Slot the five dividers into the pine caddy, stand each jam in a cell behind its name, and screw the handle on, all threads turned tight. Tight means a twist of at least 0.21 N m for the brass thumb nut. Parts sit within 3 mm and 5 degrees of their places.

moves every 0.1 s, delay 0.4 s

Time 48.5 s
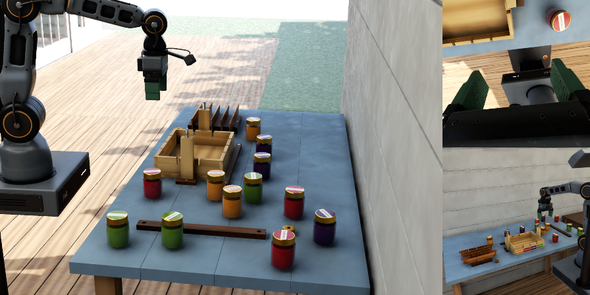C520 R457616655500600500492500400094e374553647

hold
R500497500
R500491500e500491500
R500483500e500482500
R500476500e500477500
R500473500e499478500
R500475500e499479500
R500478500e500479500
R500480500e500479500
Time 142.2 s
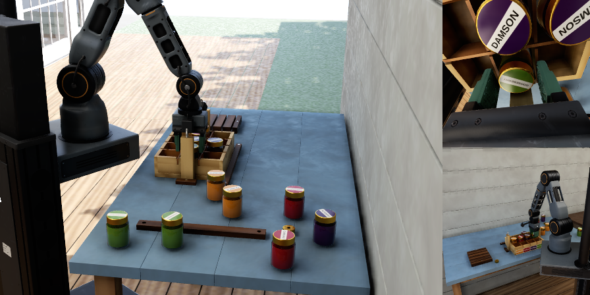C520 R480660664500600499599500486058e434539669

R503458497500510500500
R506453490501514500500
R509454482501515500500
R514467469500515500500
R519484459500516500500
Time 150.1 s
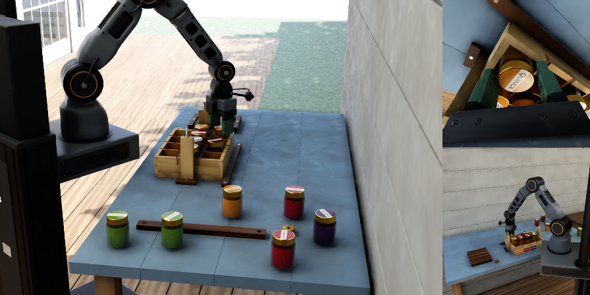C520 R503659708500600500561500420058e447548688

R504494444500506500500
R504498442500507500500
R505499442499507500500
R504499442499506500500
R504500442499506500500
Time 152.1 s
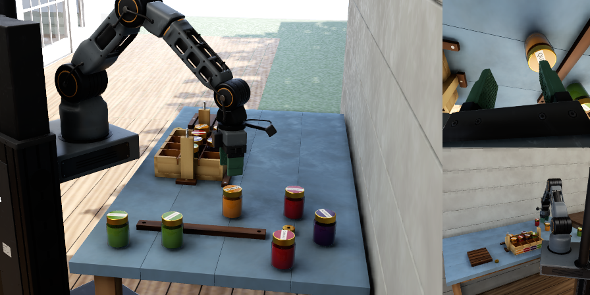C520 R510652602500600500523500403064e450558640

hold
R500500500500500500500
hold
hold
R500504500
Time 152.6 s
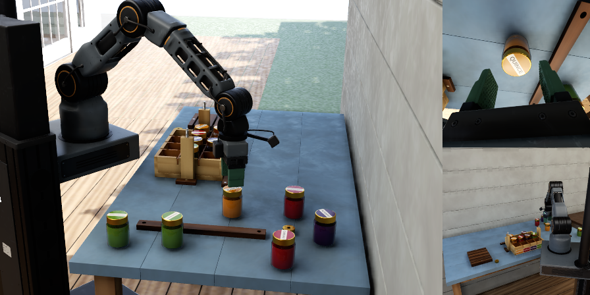C520 R510654596500600500521500402064e451560638

R500508500
R500512500
R500513500
R500514500
R500514500
R500510500
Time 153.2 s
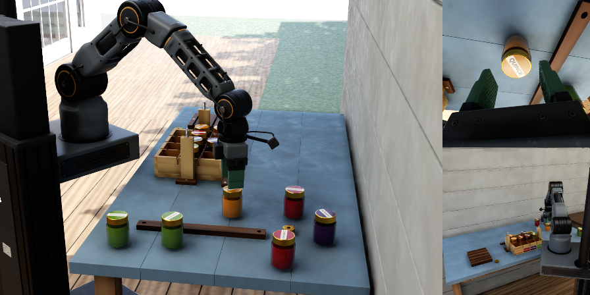C520 R510657596500600500521500402064e452562637

hold
hold
R500499500500500500476
hold
hold
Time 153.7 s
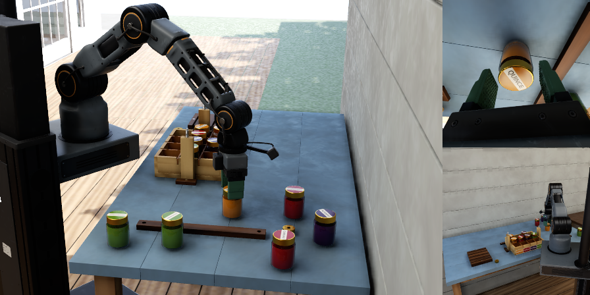C520 R510663596500600500521500402064e453565636

hold
hold
hold
hold
hold
hold
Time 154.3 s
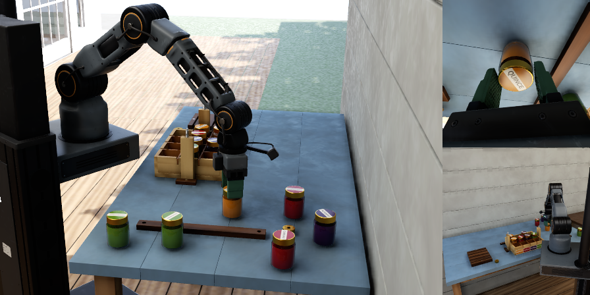C520 R510663596500600500521500402048e453564636

R500500501500500500490
hold
hold
R500500500
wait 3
R500489500
R499477501500501500500
R499462504500502500500
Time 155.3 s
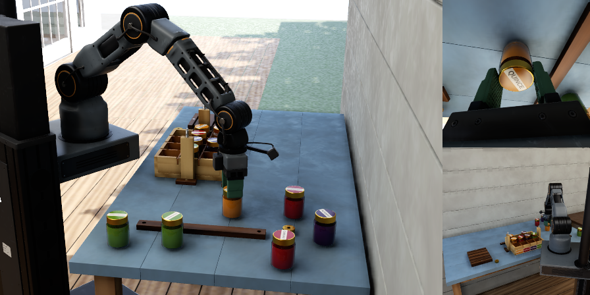C520 R510663596500600500521500402047e453564636

R497454509500503500500
R495450516500504500500
R492452524500504500500
R489459532500504500500
R487465540500503500500
R485472545500503501500
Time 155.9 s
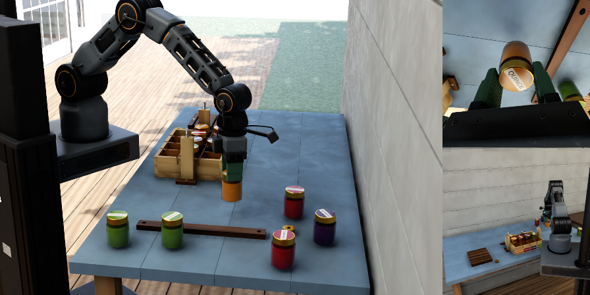C520 R509647599500600500518500402047e447554642

R484479549500504501500
R483486551501504500500
R483490552501504500500
R482494552501504500500
R483497553500504500500
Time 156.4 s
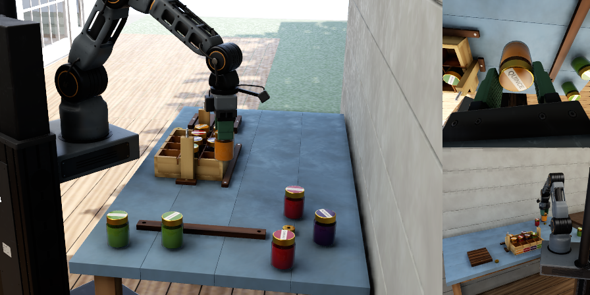C520 R503628618500600499511499401047e434541656

R482499553500504500500
R482501553501504501500
R483502553501504500500
R483503553500504500500
R482503554500504500500
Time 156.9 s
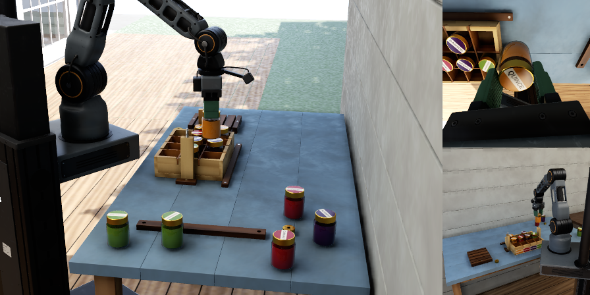C520 R494625645501600499504499400047e421535667

R482503553501503500500
R482504553501503500500
R482505552501504500500
R483507553501504500500
R483509553501504500500
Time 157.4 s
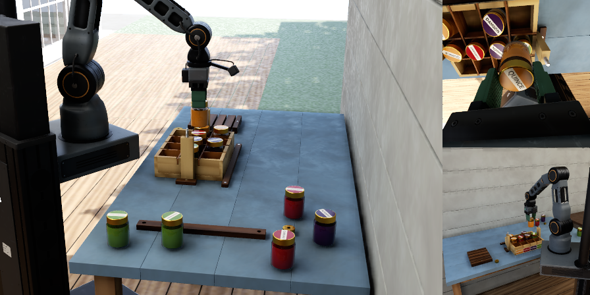C520 R485626672501600499497499400047e412533673

R483512550500504501500
R484514546500504501500
R489516535
R493517522501502500500
R497511510
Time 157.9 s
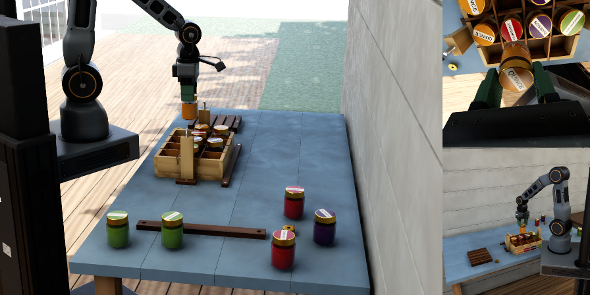C520 R476630699501600499490499401047e411533676

R499504504
hold
hold
R500504500
R500509501
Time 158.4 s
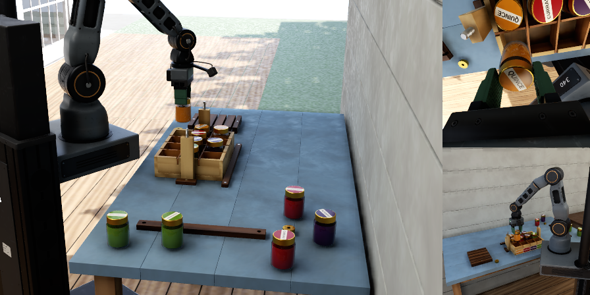C520 R472637712500600500486500401047e415533680

R500515501
R500520500
R500527499
R500531500
R500531500
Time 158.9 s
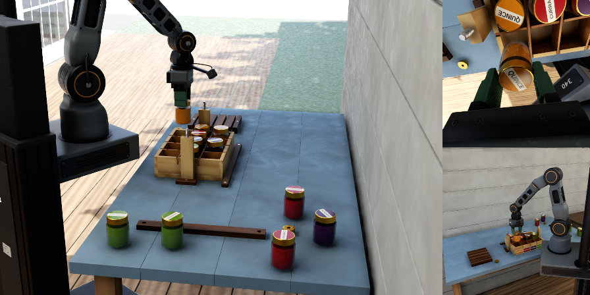C520 R472640712500600500486500401047e418534682

R499527500
R499520499
R499513500500500500510
R500507500
hold
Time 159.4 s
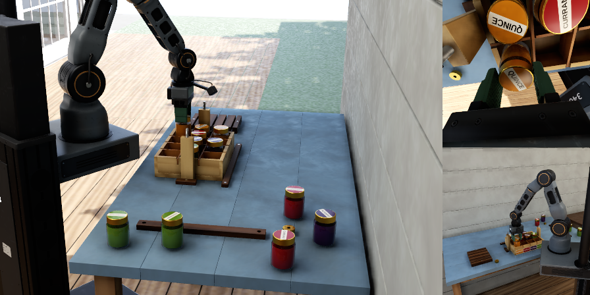C520 R472655712500600500486500401047e429538688

hold
hold
hold
hold
hold
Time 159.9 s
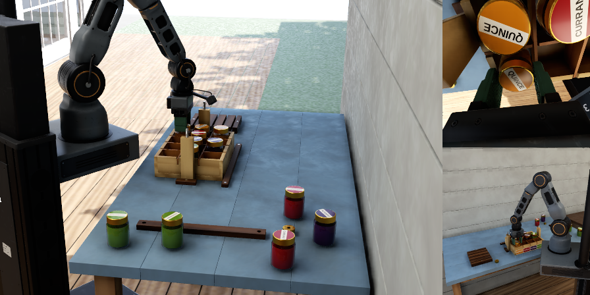C520 R472660712500600500486500401057e431540689

R500489500
R500477499500500500506
R499464495500501500500
R498458488500502500500
R496458475500503500500
R493464462500504500500
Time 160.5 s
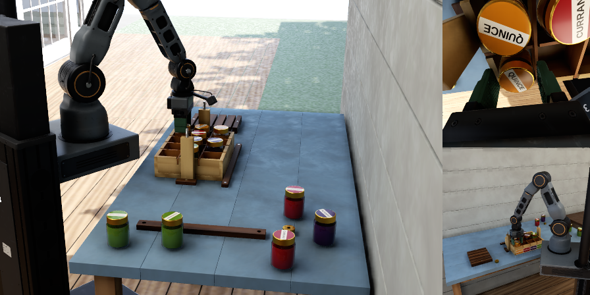C520 R472657712500600500486500401057e428538687

R492473452500504500500
R491482447500503501500
R490490445499503501500
R490494443499504500500
R490498443499504500500
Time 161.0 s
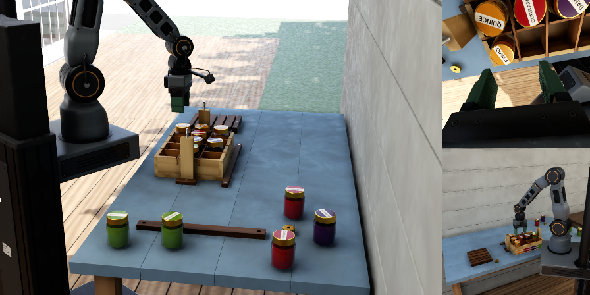C520 R470637700501600500482501402063e408532675

R490501443499503500500
R490504443499503500500
R490506443499503500500
R490508443499504501500
R490509443499504501500
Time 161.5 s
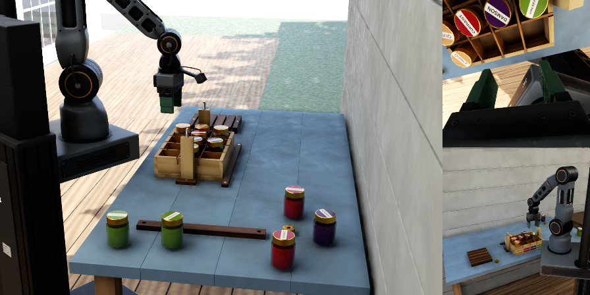C520 R464633672500600501475501403063e397532673

R489510443499503500500
R489510443498503500500
R490510443498504500500
R491510443499504500500
R490510443499503500500
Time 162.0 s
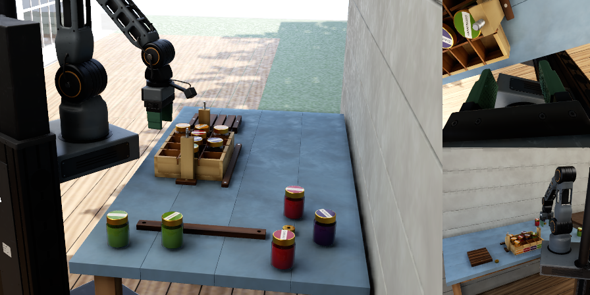C520 R459636643500600501470501405063e403532672

R489511443499503501500
R489511443499503501500
R490511444499503500500
R490511443499504500500
R490512444499504500500
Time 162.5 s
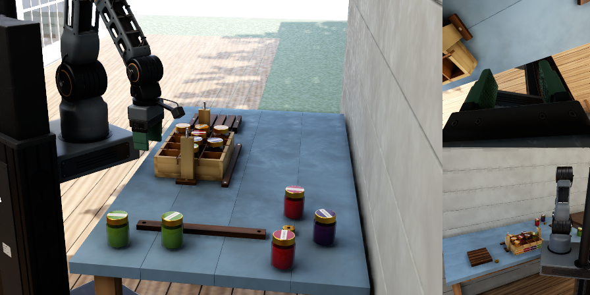C520 R454641614501600501464501407063e414534658

R490513444499503501500
R490513444499503501500
R490514445499503500500
R490515449499503500500
R492514459499503500500
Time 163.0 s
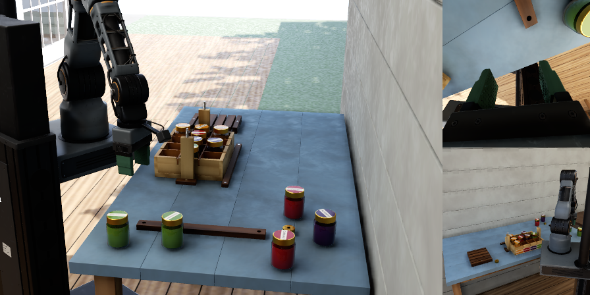C520 R449647585501600501458501409063e419542639

R495513470
R497509484500501500500
hold
hold
hold
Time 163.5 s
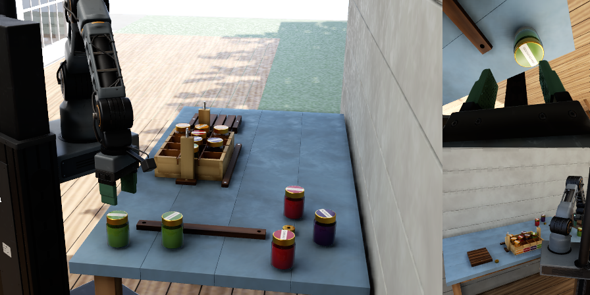C520 R444653561500600500454500411063e420553623

R500504500
R501508500
R501512500
R500513500499501500500
R500515500
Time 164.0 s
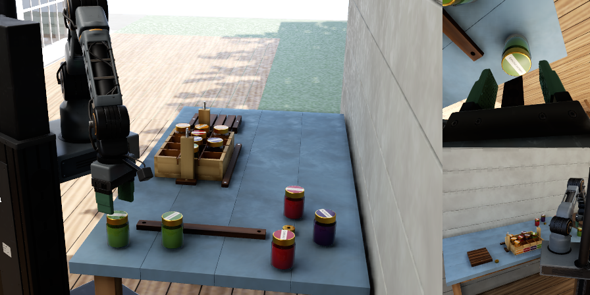C520 R443655558500600500453500412063e420554621

R500515500500500500500
R500510500
hold
hold
R500499500500500500476
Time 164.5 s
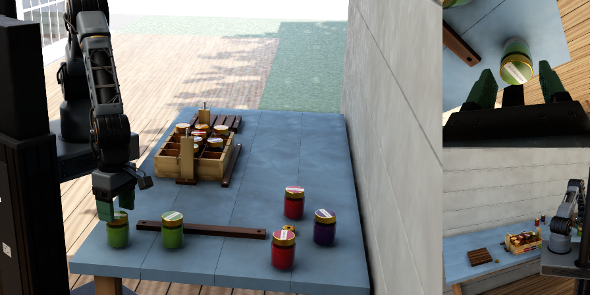C520 R444661558500600500453500412063e421558618

hold
hold
hold
hold
hold
hold
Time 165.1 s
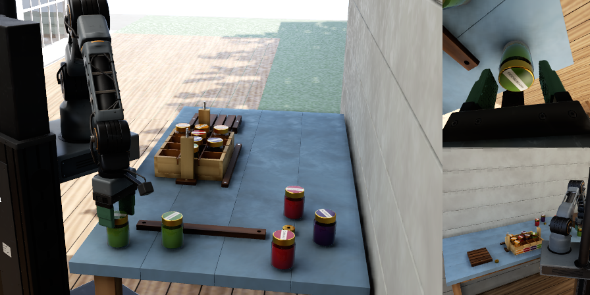C520 R444663558500600500453500412063e421558618

hold
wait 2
R502490503500501500500
R504480508
R510472520500502500500
R517470533500504500500
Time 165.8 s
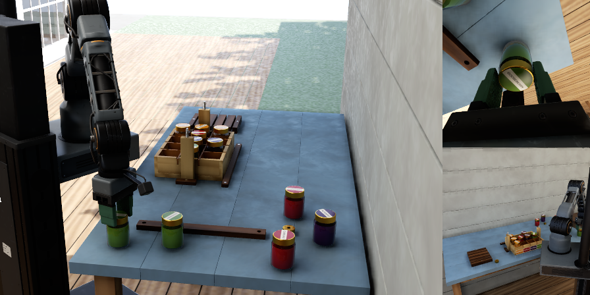C520 R444663558500600500453500412048e421558618

R521470542500505500500
R522471545500505500500
R522473546500505500500
R523474546501505500500
R523475547501505500500
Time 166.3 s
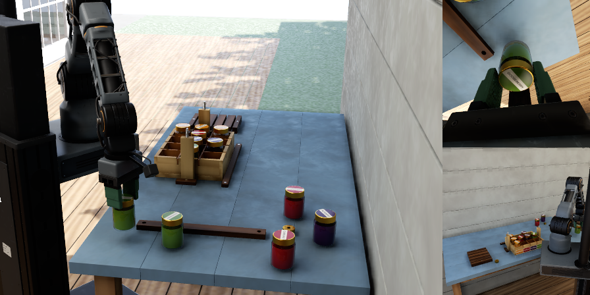C520 R449652568500600500449500414048e422548630

R524475547500506500500
R524475547500506500500
R524476547501505500500
R523476547501505500500
R523476547501505500500
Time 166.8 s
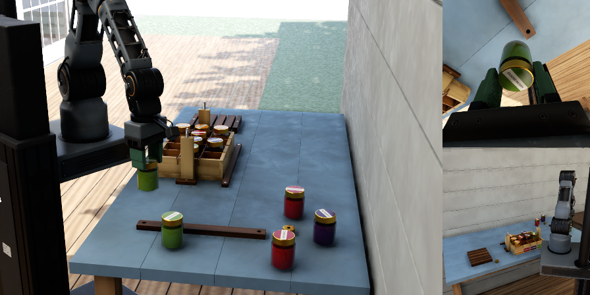C520 R460638592500600499441499419048e420538649

R524477548500505499500
R525479548500505499500
R525481549501505500500
R525483550501505500500
R526487550501505500500
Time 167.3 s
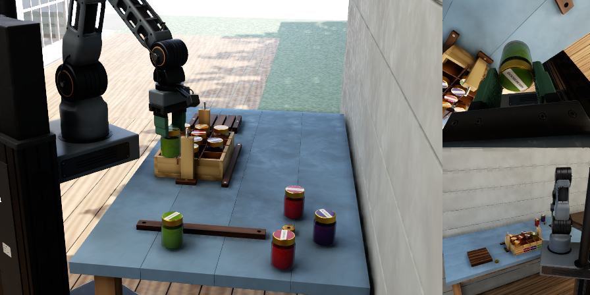C520 R473626617500600499434499425048e415534663

R526493551501505500500
R525505550500505500500
R523516547500505500500
R519530537501505499500
R514540526501505499500
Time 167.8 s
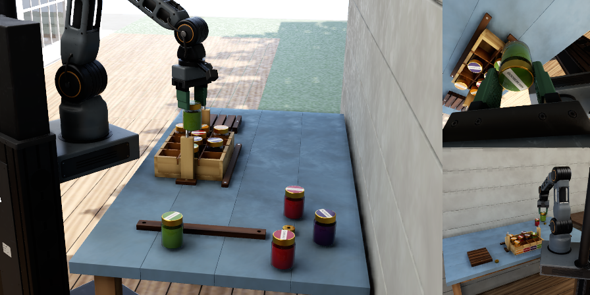C520 R485618642500600499427499431048e414533669

R507539514500505500500
R503530507500503500500
R501517502
R500506500
hold
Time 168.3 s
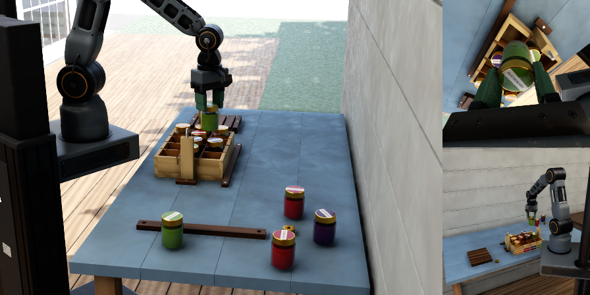C520 R495631661500600500421500438048e426536670

hold
R500504500
R501509500
R501515500
R501520500
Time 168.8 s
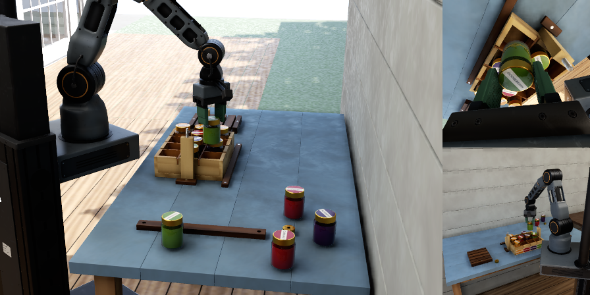C520 R496637662500600500420500439048e429537670

R499527500
R499531500
R499531500
R500528500
R500520500
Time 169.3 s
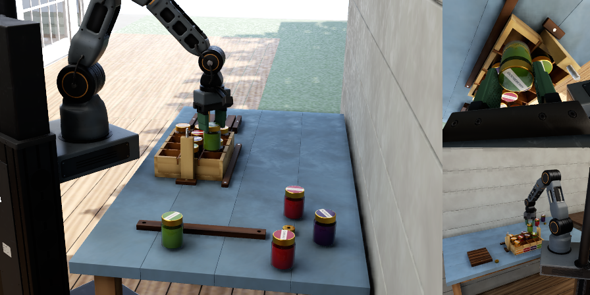C520 R496645662500600500420500439048e435539669

R500513500500501500510
R500506500
R500503500
hold
hold
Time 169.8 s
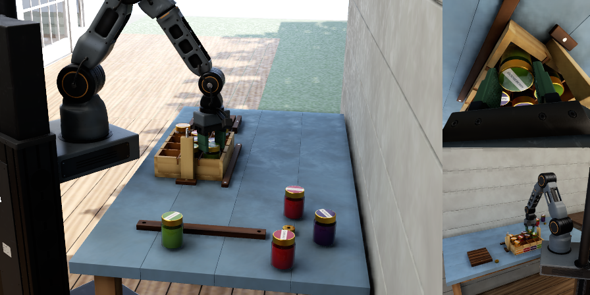C520 R496659662500600500420500440048e443544668

hold
hold
hold
R500490500
R500480500
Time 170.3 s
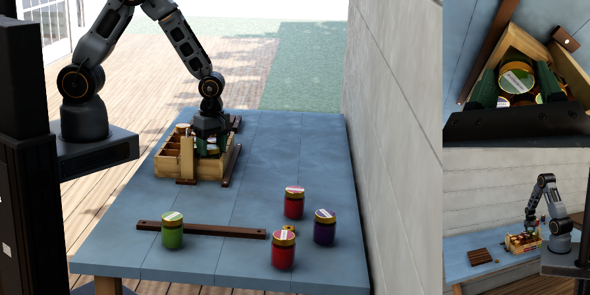C520 R496660662500600500420500440058e444544668

R500468500
R500460500
R501455500
R501456500
R500465500
R500474500
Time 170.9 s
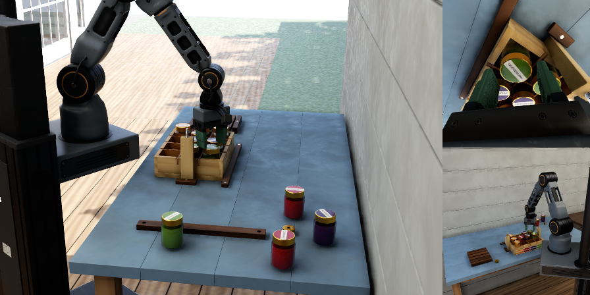C520 R496650662500600500420500440058e435540669

R500486500
hold
hold
hold
hold
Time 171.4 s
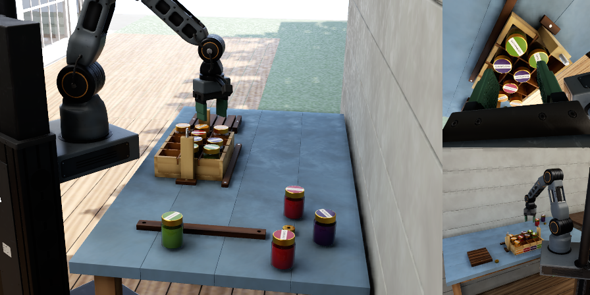C520 R496632662500600500420500440058e426536670

B494500496
B484500489
B472500481
B461501473
B451502466
B443502461
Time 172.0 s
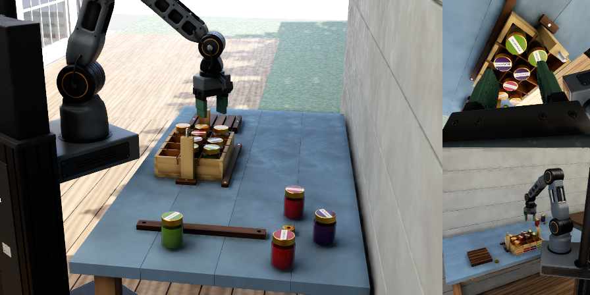C520 R495632661500600499420499441058e424536668

B437502460
B433503458
B431503455
R500500499 B431503455
B434503458
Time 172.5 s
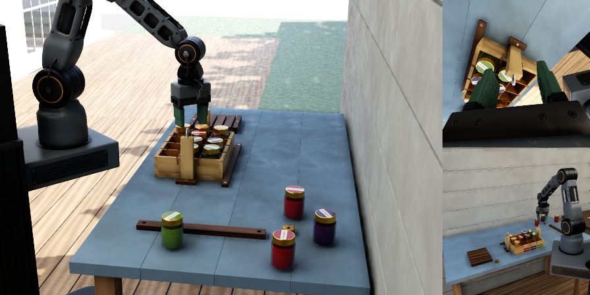C520 R476632633500600500413500450058e405536646

B439502461
B445502466
B454501472
B464501477
R500500501 B476501485
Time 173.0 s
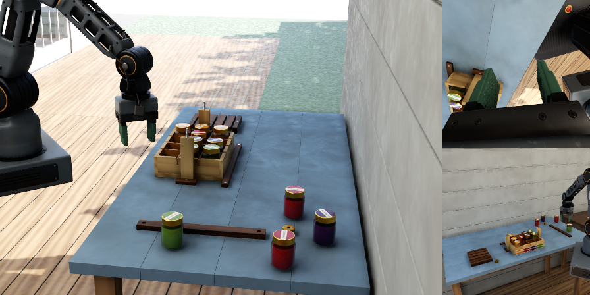C520 R444632596500600500407500464058e376536621

R501500502 B488500492
B501500494
B514500486
B528500470
B540499454
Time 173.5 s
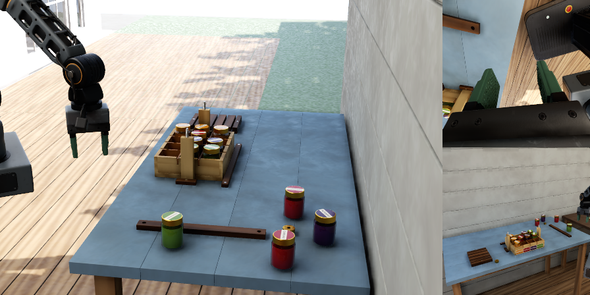C520 R424632579500600500404500473058e361536611

R502501500500500500500 B550498442
R501501499 B557497433
B564496428
B566495426
B567495426
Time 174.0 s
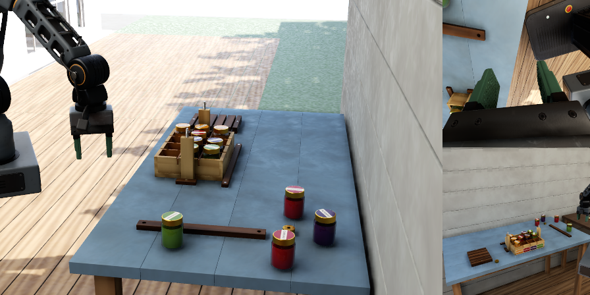C520 R431631575500600500402500482058e375536613

B563496430
B558496437
B551497445
B540498457
R499499500 B528499471
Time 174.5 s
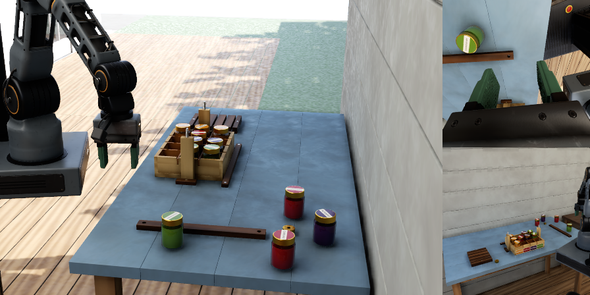C520 R449632559500600500400500507058e404536611

B515499485
R500499501
hold
hold
hold
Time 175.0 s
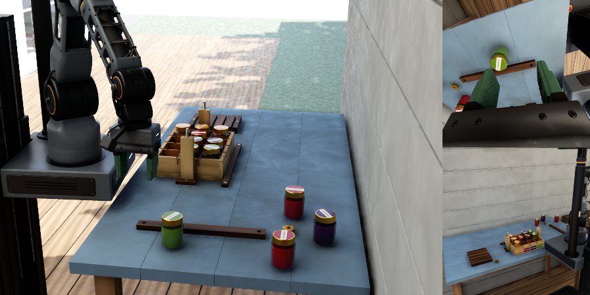C520 R458632547500600500403500524058e420536606

hold
R501501501500499500506 B500500500
R505506503500493500500
R510513506500487500500
R513517508500483500500
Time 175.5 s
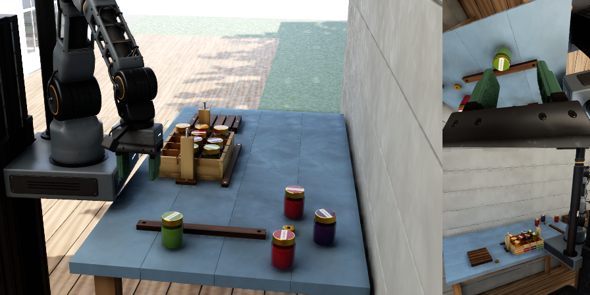C520 R459632547500600500403500524058e420536607

R514517509500482500500
R514517509500481500500
R514518509500481500500
R514518509500481500500
R514518509500481500500
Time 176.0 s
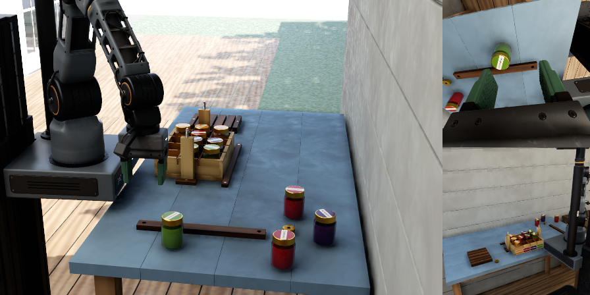C520 R463637550500600500400500505064e423537604

R513519508500481500500
R512520507500481499500
R509520506500482499500
R506518505500485500500
R504511503500491500500
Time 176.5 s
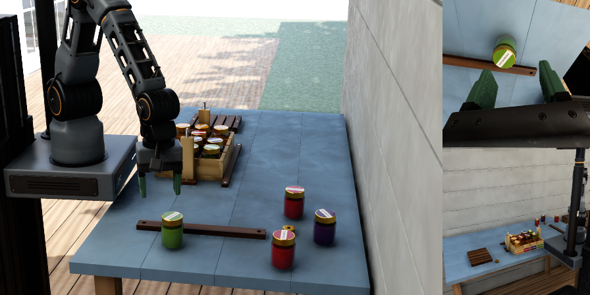C520 R470646554499600500404499470064e430540601

R502504501500496500500
hold
hold
R501504500
R502508501
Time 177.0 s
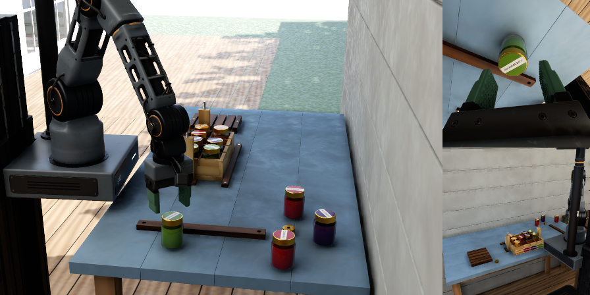C520 R474655557500600500415500448064e434543598

R502511502500499500500
R502512502
R501514501
R500515500
R500510500
